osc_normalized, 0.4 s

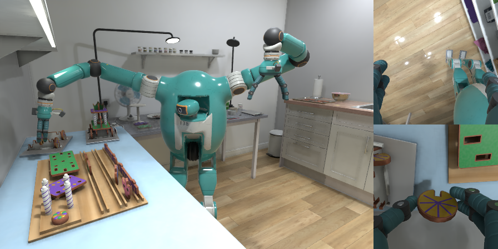R 309 -692 108, 9 -18 -98, 85 53 -2, 47, tips 0 -33 145, 12 27 145, -12 36 147. L 316 314 299, 0 0 -100, 0 -100 0, 126, tips 0 75 145, 12 -74 147, -12 -74 147. Base. Camera 1250 3 414, -97 -3 -25, -3 100 0

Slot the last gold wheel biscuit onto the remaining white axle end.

[-0.354, -0.484, 0.026, 0.008, 0.000, -0.062, 0.49, 0.000, -0.006, 0.002, 0.000, 0.000, 0.000, 0.000, -0.006, -0.005, 0.000, 0.000, 0.000, 0.000, 0.000, 0.000, -1.00, 0.000, 0.000, 0.000, 0.000, 0.000, 0.000, 0.000, 0.000, 0.000, 0.000, 0.000, 0.000]
